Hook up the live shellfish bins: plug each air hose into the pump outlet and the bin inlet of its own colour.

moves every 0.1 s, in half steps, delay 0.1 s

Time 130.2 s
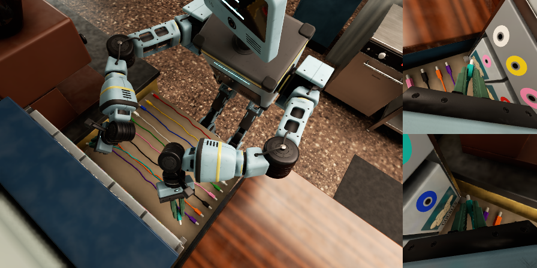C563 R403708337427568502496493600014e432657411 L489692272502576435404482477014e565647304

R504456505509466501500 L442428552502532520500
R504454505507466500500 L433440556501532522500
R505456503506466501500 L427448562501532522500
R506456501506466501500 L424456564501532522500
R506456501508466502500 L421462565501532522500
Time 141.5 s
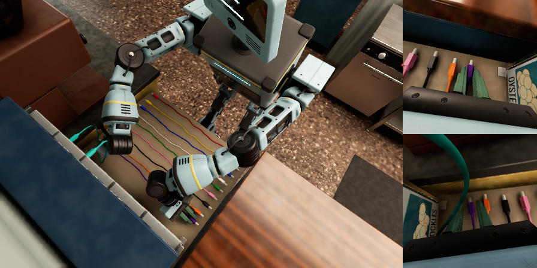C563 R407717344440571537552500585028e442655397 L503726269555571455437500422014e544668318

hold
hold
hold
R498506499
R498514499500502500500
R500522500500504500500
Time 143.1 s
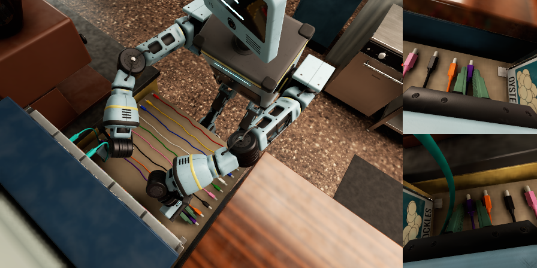C563 R407724344441571538554500584015e443660396 L503726269555571455437500422014e544668318

hold
hold
hold
R502486501500498500500 L501488503500502500500
R507470504500496500500 L502474508500504500500
R522456517500492500500 L511460520502508501500
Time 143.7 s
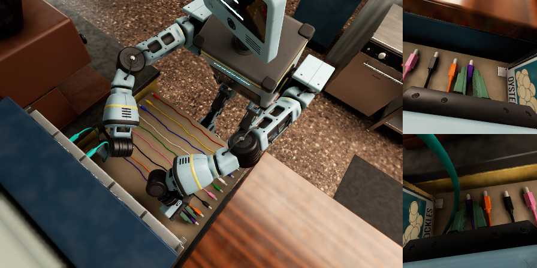C563 R408721344440571537553500585014e442658397 L503723269554571454436500423014e545665316

R535450532498488499500 L520456533502512501500
R543452541498484499500 L527456541500518500500
R548460549500480500500e472446553 L533466551500522500500e550432469
R554468554500476500500 L536472558500524500500e549432475
R561472563498474499500e485472533 L544474564500526500500e547430483
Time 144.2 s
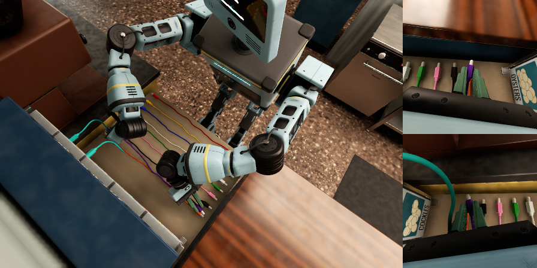C563 R419710356434571526538501593014e434644410 L510713281544571445423499436014e559649307

R567476568498472499500e477464560 L547478571501530498500e546438488
R569470568498470499500 L547478575503530499500e544446491
R572464563498470499500 L547476575503530499500e542460492
R575452550498470499500 L539464573500532500500e532446505
R573438533498470499500 L530452568500532500500e524428518
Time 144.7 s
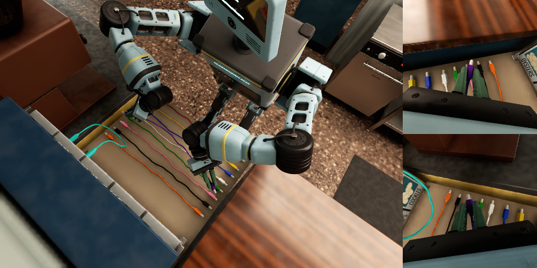C563 R438701372430571505510503599014e431634424 L522705301526571435408499461014e571634305

R566422510500470500500 L512434555500532500500e525430521
R557412489500468500500 L493420540501532498500e528440519
R547410467499468497500 L476414518501532498500e530450515
R537410452498468499500 L461414503500534500500e533460510
R528418435498468499500 L452416491502534501500e533478503
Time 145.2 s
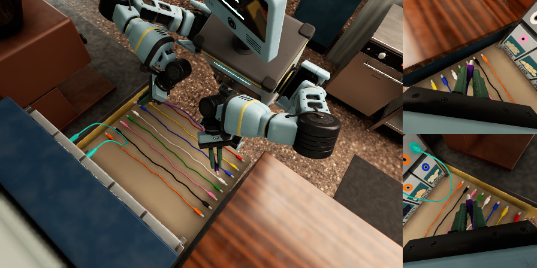C563 R453678368432571484481504598014e435621428 L520684310505571429400499491014e578619310

R521428420498466499500 L446420481500534500500
R508450403496466500500 L438426471499534502500
R496474394496466500500 L431434467499536502500
R487498391497466501500e503516467 L425444461500536500500e505510491
R482514391497466501500e501524466 L423456458500534500500e493526484
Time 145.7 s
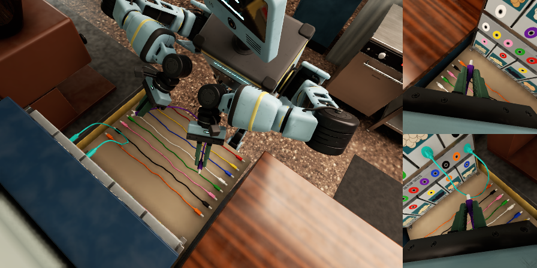C563 R455667343440571463452505588014e439620422 L503665303482571431403498524014e583617309

R478526390496468500500e497534466 L419472453500534500500
R476534394496468500500e497538466 L415484451499536502500
R477534396496468500500 L415492451499534502500
R478536397497468501500 L416500454500532500500
R479538409498474499500 L423508458500528500500
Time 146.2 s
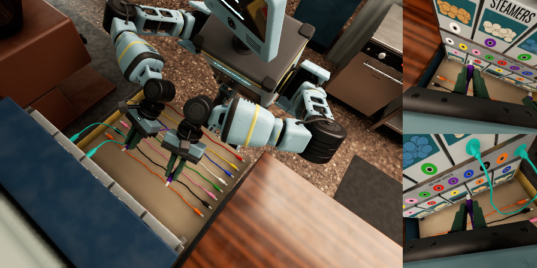C563 R449674315453570446429506570014e439629412 L481660290462570440415498552014e577624307

R480540426498480499500 L438516464499522502500
R487532451497488501500 L458518476499514502500
R490524473497492501500 L478518485500508500500
R494512490
hold
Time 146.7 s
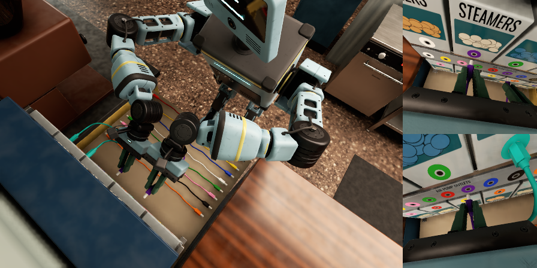C563 R446681302460570440421507561014e439636407 L471664284455570445421498562014e573629306

L499502502
hold
R500502500
hold
hold
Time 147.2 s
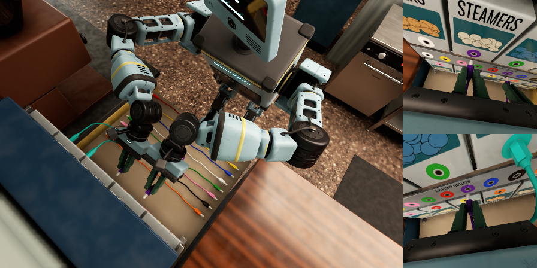C563 R446681302460569440421507561014e439636407 L471664284455570445421498562014e573629306

L499500502
hold
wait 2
R496502495 L496498495499500502500
R491502492 L490498490496502502500
R489502491 L489500487
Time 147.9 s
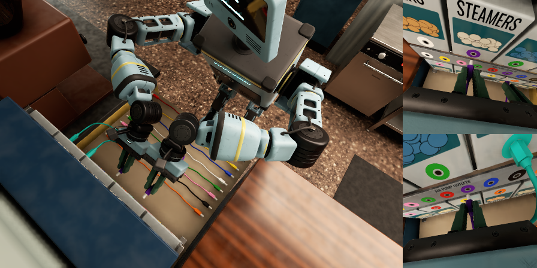C563 R445681302460569440421507561014e440637406 L470664283454569444421498562014e572630306

R492502491 L489500487
R493500489 L490500490
R493500489 L492500491
R487502486 L490500485
R482502483 L487502479
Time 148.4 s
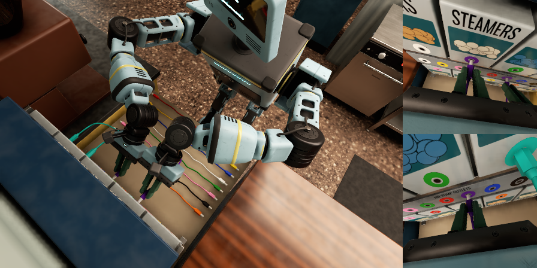C563 R443681299460570441421507561014e440638405 L467664280454569444422498562014e570631307

R477506480499502502500 L484504475497500501500
R473508475496502502500 L482506467496498502500
R471508474 L482508467
R468510472 L480508463
R464510470 L479508460
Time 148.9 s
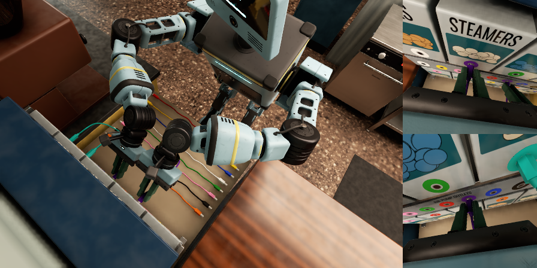C563 R441681297460570441421507561014e442640403 L466664278454569444422498562014e567632308

R467510474 L481510461495498504500
R467510474495504504500
R468510475 L483508465
R481506485496502502500 L490504478496500502500
R494502494499500502500 L497502494499500502500
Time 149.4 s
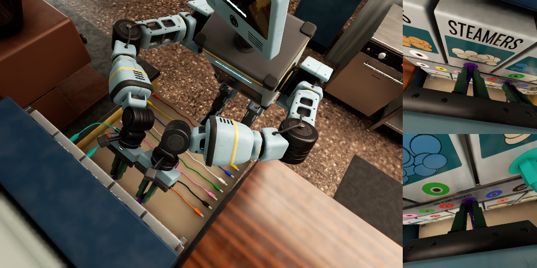C563 R441681297460570441421507561014e442639403 L465664278454569444422498562014e567632308

R500500500 L500500500
R503500502 L502498504
R503500502 L502498504500500500500
hold
hold
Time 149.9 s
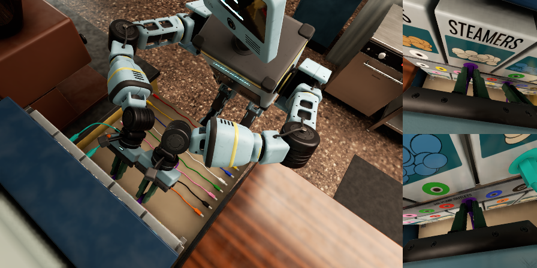C563 R441681297460570441421507561014e441639404 L465664278454569444422498562014e568632307

R503500502500500500514 L501498505500500500514
hold
hold
hold
R499498502 L503500499
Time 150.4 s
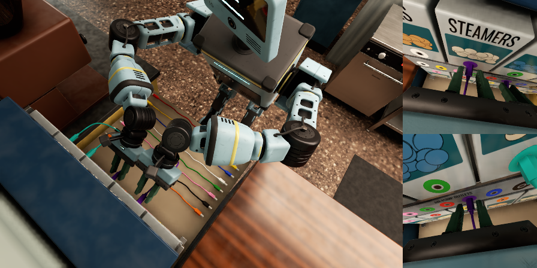C563 R442681297460570441421507561028e441639404 L466663279454569444422498562028e568631307

R504490509 L509490505
R511478520500502500500 L518478517500498500500
R520464542500506500500e495466525 L537464533500492500500
R525458561501512498500 L556460546500486500500
R522470582503522499500 L575474555500478500500e542460503
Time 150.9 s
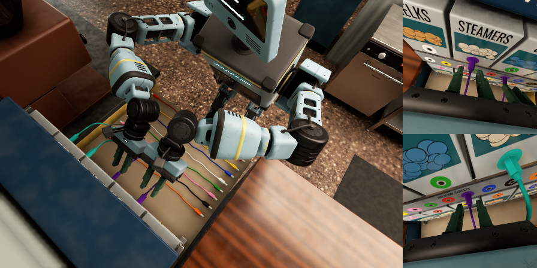C563 R445674306457570443424507565028e440632409 L473657285457569442419498558028e574626307

R516492597503530499500 L586494554501472498500e541462505
R513506602503534499500 L593508556501466498500
R513510602504536500500 L593514556500462500500
R510512603504538500500 L594514557500462500500
R510512603504538500500 L594514557503462499500
